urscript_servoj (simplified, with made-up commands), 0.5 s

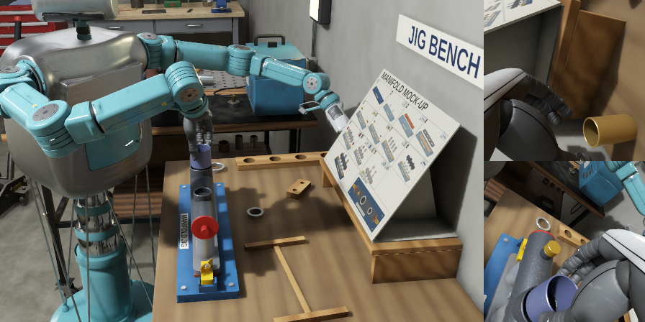R joints 92 22 -67 72 110 -89 -57, 507 -60 222, 1 0 -100, -34 94 0, 41, tips 15 19 124, 21 74 125, 4 75 125. L joints 83 51 -81 53 97 -35 -67, 692 457 90, 44 37 -82, -65 76 0, 48, tips 15 -15 124, 21 -79 126, 4 -79 125. Torso joints 308. Base. Camera 1221 -918 713, -51 75 -43, 83 56 -1
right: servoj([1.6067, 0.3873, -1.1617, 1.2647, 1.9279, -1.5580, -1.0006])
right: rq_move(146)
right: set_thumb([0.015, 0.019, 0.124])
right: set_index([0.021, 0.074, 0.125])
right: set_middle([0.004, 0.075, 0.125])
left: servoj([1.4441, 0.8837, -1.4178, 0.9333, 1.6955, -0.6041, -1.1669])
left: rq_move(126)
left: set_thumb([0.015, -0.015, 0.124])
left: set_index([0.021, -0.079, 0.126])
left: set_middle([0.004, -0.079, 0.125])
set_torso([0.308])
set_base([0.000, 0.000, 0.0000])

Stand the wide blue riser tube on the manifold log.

right: servoj([1.5910, 0.3936, -1.1633, 1.2771, 1.9200, -1.5480, -1.0034])
right: rq_move(185)
right: set_thumb([0.017, 0.037, 0.121])
right: set_index([0.020, 0.061, 0.122])
right: set_middle([0.004, 0.070, 0.124])
left: servoj([1.4441, 0.8842, -1.4180, 0.9343, 1.6950, -0.6039, -1.1660])
set_base([0.000, 0.000, 0.0001])
